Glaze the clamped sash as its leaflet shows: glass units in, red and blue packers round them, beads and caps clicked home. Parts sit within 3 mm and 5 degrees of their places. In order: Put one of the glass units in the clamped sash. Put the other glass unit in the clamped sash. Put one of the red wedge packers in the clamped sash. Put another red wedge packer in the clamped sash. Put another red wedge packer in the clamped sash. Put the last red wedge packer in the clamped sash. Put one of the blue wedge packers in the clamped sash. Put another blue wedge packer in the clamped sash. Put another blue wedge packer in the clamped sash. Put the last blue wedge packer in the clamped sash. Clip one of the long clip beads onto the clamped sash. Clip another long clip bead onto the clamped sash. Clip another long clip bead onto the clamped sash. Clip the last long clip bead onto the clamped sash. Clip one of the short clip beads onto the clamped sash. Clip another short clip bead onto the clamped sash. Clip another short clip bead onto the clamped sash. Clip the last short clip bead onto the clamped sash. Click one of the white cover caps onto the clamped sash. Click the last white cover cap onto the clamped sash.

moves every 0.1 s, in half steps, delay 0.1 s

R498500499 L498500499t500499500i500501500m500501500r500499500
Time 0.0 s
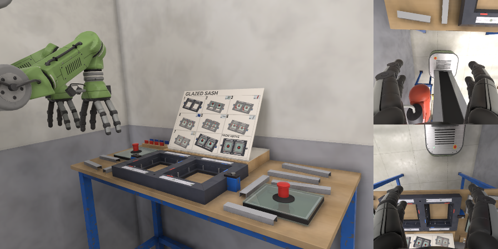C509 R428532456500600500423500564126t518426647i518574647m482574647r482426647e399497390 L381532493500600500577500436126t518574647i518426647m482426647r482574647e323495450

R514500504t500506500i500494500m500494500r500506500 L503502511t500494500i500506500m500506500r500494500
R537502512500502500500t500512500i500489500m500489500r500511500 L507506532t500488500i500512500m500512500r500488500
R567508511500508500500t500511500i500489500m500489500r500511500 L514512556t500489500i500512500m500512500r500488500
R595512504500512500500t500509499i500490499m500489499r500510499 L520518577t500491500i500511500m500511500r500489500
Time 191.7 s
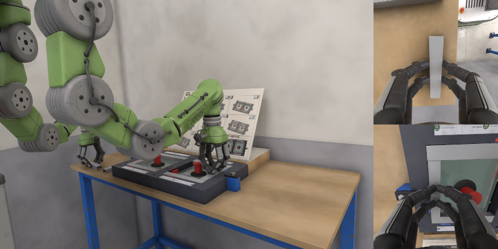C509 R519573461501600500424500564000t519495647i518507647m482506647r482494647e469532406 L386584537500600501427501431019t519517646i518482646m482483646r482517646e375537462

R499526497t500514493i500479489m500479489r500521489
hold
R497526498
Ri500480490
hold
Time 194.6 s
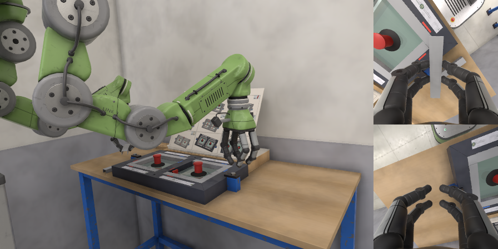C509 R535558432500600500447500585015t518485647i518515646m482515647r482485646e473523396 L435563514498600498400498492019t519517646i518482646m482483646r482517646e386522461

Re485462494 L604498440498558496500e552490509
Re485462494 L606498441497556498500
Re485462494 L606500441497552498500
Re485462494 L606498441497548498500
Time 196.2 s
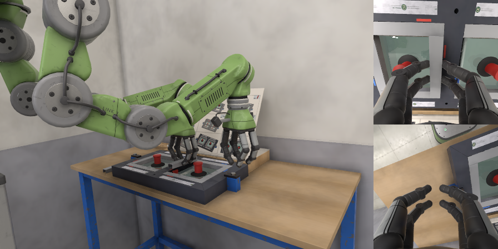C509 R535558432500600500446500584015t518485647i518515646m482515647r482485646e472523396 L492571483496600495423500564019t519517646i518482646m482483646r482517646e422515462

L499504497508500509500
L499510495516502516500
L499512495514502512500
L498510499
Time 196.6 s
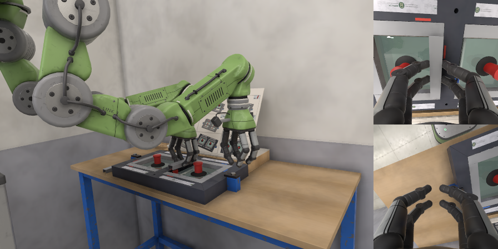C509 R535558432500600500446500584015t518485647i518515646m482515647r482485646e472523396 L492572483490599501424491565019t519517646i518482646m482483646r482517646e425513461

L498504503
L497500505
L498500503505500496500
L497500501509502492500
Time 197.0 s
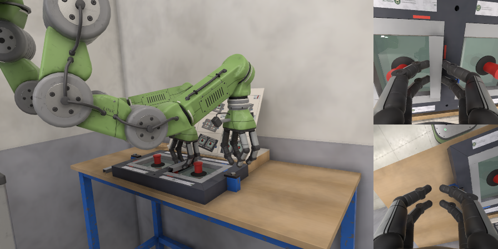C509 R535558432500600500446500584015t518485647i518515646m482515647r482485646e472523396 L493574483487599503425488565019t519517646i518482646m482483646r482517646e426513461

L495500501
Lt500491497i500514495m500515494r500486495
Lt500497499i500505498m500505498r500495498
Lt500501500i500499500m500499500r500501500
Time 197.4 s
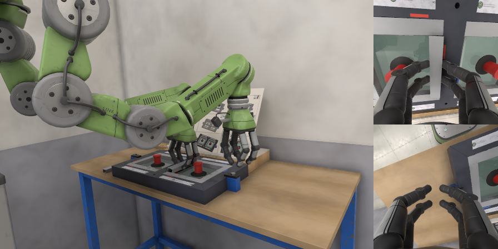C509 R535558432500600500446500584015t518485647i518515646m482515647r482485646e473523396 L492574483491599508425488565019t519517646i518482646m482483646r482517646e423515459

Lt500501500i500499500m500499500r500501500
Lt500502500i500499500m500499500r500502500
Lt500502500i500498500m500498500r500502500
Lt500503500i500498500m500498500r500503500
Lt500502500m500497500
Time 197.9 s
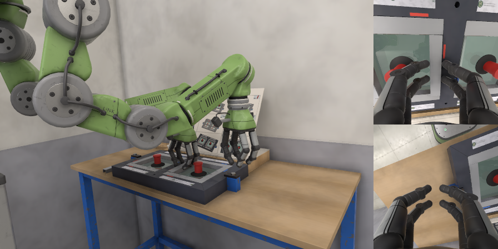C509 R535558432500600500446500584015t518485647i518515646m482515647r482485646e472523396 L492574484491599508425488565025t519520646i518479646m482480646r482520646e423515459

Lt500502500r500502500
Li500499500m500498500
L496498500499500497500t500498500i500501500m500503500r500498500
L495490501492500491500t500496500i500504500m500505500r500496500
L494482503485500482500
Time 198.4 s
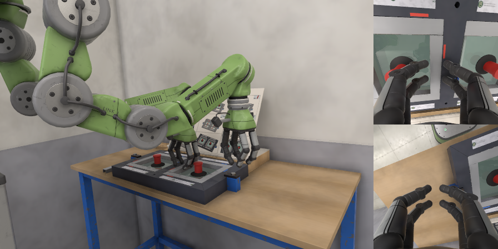C509 R535558432500600500446500584015t518485647i518515646m482515647r482485646e472523396 L492574484492599508425489565028t519522646i518478646m482478647r482522646e423516459

L495484501487500486500t500496500m500505500r500496500
Lt500496500i500504500m500505500r500496500
Lt500496500m500505500r500496500
Lt500496500i500504500m500505500r500496500
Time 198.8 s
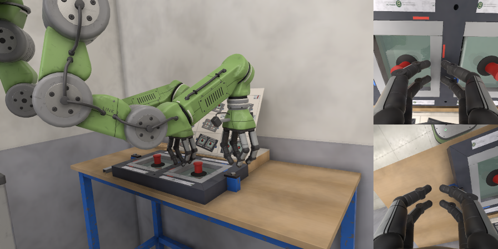C509 R535558432500600500446500584015t518485647i518515646m482515647r482485646e472523396 L492571484500600500424500565019t519517646i518482646m482484647r482517646e419518461

Lt500496500i500504500m500505500r500496500
Lt500496500m500505500r500496500
L495498501t500496500i500504500m500505500r500496500
L493498500t500496501i500504501m500505500r500496501
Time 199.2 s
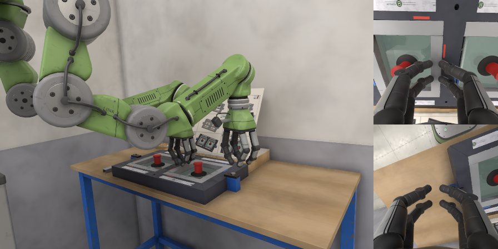C509 R535558432500600500446500584015t518485647i518515646m482515647r482485646e472523396 L492572484500600500424500565009t519512646i518487646m482489647r482513646e419518461

L494498499t500496501m500505500r500496501
Lt500496500i500504500r500495500
Lt500496500i500506500r500494500
Lt500497499i500504498m500504498r500495498
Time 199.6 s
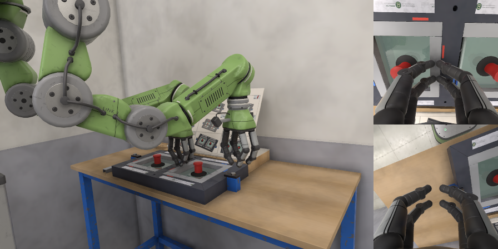C509 R535558432500600500446500584015t518485647i518515646m482515647r482485646e472523396 L491571484500600500424500565000t519507647i518491647m482494647r482509647e418518460

Lt500493497i500510496m500511495r500489495
Lt500495498i500506497m500507497r500493497
L498500499
hold
L498500499r500493497
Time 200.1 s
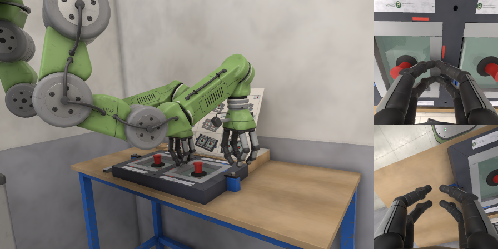C509 R535558432500600500446500584015t518485647i518515646m482515647r482485646e472523396 L491572483500600500424500565000t519505647i518493647m482495647r482507647e418518460

L498500499r500494497
L498502499i500505498
L498508499t500497498m500506497
L498512499
L498512499m500505497
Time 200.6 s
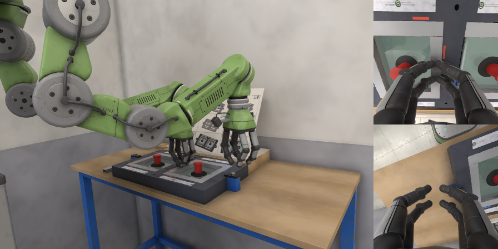C509 R535558432500600500446500584015t518485647i518515646m482515647r482485646e472523396 L492573483500600500424500565000t519505647i518493647m482495647r482507647e418518460

L497518498t499493497i500510496m500511495r500489495
L496524500t499488494i500517491m500518491r500482491
L497526501t500486493i500520490m500520489r500479489
L498526499
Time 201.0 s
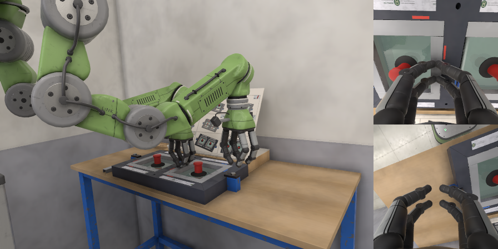C509 R535557432500600500446500584015t518485647i518515646m482515647r482485646e473523396 L492573483500600500424500565000t519505646i518493646m482496646r482507646e419519460

Lm500520490r500479490
hold
hold
L497514498500500500500
L497502498
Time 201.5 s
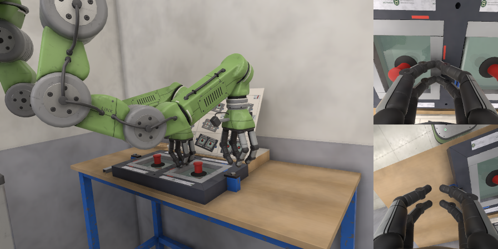C509 R534557432500600500446500584015t518485647i518515646m482515647r482485646e473523396 L492573483500600500424500565000t519505646i518494646m482496646r482507646e419519461

L497490498
L496478500m500519490
L479460509t499494496i500511494m500510493r500488493
R495496497501502498500 L457450522t499509500i500495499m500493499r500505499
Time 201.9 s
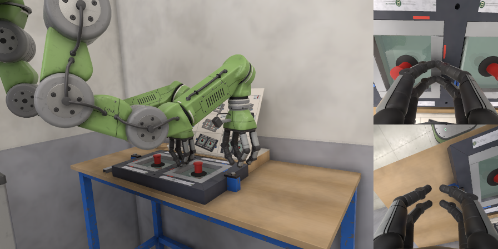C509 R536558432499600500446500584015t518485647i518515646m482515647r482485646e473523396 L492571483500600500424500565000t519504646i518494646m482496646r482506646e418518460

L429460540t500518501i500484501m500482500r500516500
L405476556t500518501i500482501m500482501r500517501
L392490562
Re502502501 L388498565t500504500e429500503
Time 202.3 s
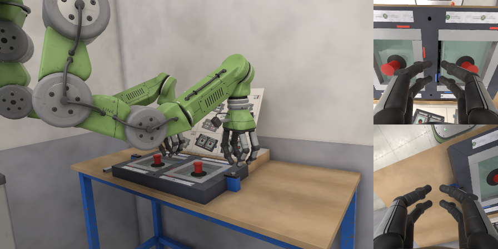C509 R535558432500600500447500585015t518485647i518515646m482515647r482485646e472523396 L478563491501600500424501565022t518520647i518482646m482483646r482518646e408518461

L387500567501498503500
L387500567m500499500
L387502564
L387500564
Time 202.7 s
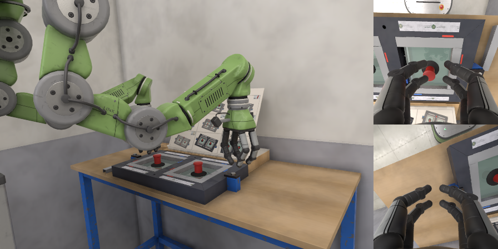C509 R535558432500600500447500585015t518485647i518515646m482515647r482485646e473523396 L455563505501600500424501564032t518524647i518476646m482477646r482524647e393519461

L388504565
L391510564
Re502502501 L402528557e473502498
L418548545501498503500
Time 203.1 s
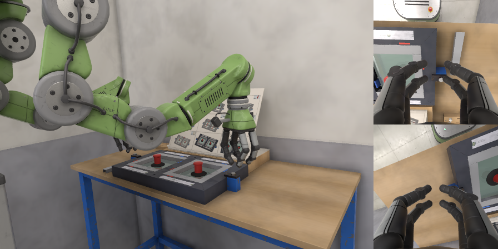C509 R535558432500600500447500585015t518485647i518515646m482515647r482485646e473523396 L431564518501600500424501564032t518524647i518476646m482476646r482524647e383519460

L446556529
L476550514
L491530504
hold
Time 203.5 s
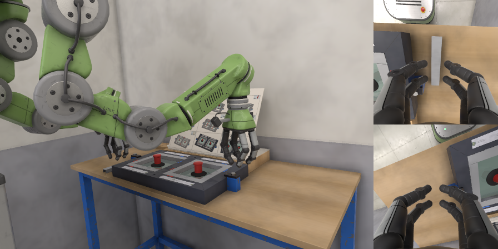C509 R535558432500600500447500585015t518485647i518515646m482515647r482485646e473523396 L419575525500600500423500564032t518524647i518476646m482476646r482524647e380522459

L498500499
hold
L498502499
L501518498
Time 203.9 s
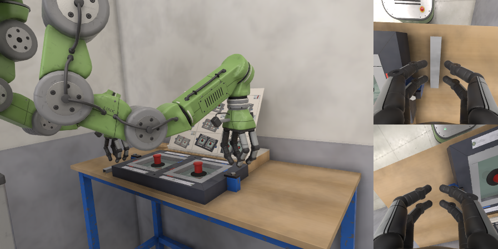C509 R535558432500600500447500585015t518485647i518515646m482515647r482485646e473523396 L419576525500600500423500564032t518524647i518476646m482476646r482524647e380523459

L501534498500502500500t500497500i500502500m500502500r500497500
L501536498t500495500i500504500m500505500r500495500
L498528499t500495500i500504500r500495500
L498516499t500496500i500504500m500505500r500495500
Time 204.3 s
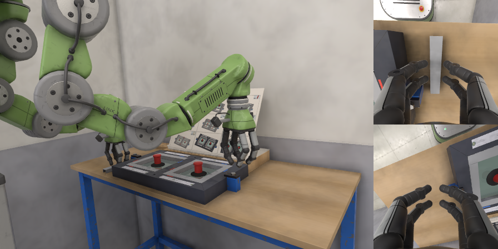C509 R535558432500600500447500585015t518485647i518515646m482515647r482485646e473523396 L419582525500600500424500564028t518521647i518477646m482478646r482522647e380525459

Li500504500r500497500
Lt500495498i500506498m500507497r500493497
Lt500490496i500513495m500514494r500486494
Lt500487495i500518493m500520492r500480492
Lm500519493
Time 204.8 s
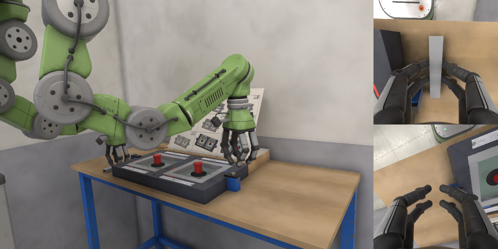C509 R535558432500600500447500585015t518485647i518515646m482515647r482485646e473523396 L419584525500600500424500564020t518517646i518481646m482482646r482517646e380526459

L498496499t500488495r500482493
L499490497
L499480497
L499458497
